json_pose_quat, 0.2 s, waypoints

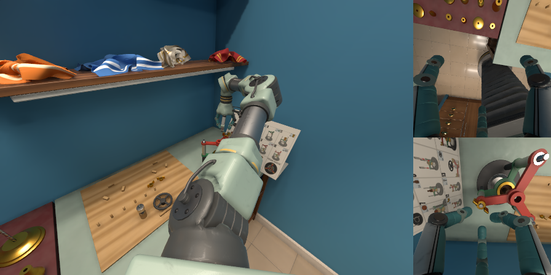R 8 -803 253, -1 0 -100, 92 39 -1, 37, tips 0 -30 147, 14 17 143, -24 14 147. L 452 -29 325, 0 0 -100, 0 -100 0, 142, tips 0 82 147, 71 -41 147, -71 -41 147. Base. Head -84 32. Camera 33 -94 635, 9 -84 -53, -99 -10 0
{"right": {"position": [0.008, -0.803, 0.253], "rotation": [0.002, -0.553, -0.833, 0.002], "gripper": 0.037, "thumb": [0.000, -0.030, 0.147], "index": [0.014, 0.017, 0.143], "middle": [-0.024, 0.014, 0.147]}, "left": {"position": [0.452, -0.029, 0.325], "rotation": [0.001, -1.000, -0.001, 0.001], "gripper": 0.142, "thumb": [0.000, 0.082, 0.147], "index": [0.071, -0.041, 0.147], "middle": [-0.071, -0.041, 0.147]}, "base": [0.000, 0.000, 0.000], "head": [-1.466, 0.560]}

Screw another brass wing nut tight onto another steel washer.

{"right": {"position": [0.041, -0.775, 0.268], "rotation": [0.000, -0.542, -0.840, -0.001], "gripper": 0.040, "thumb": [0.000, -0.029, 0.147], "index": [0.023, 0.015, 0.146]}, "left": {"position": [0.451, -0.029, 0.325]}, "base": [0.000, 0.000, -0.001]}
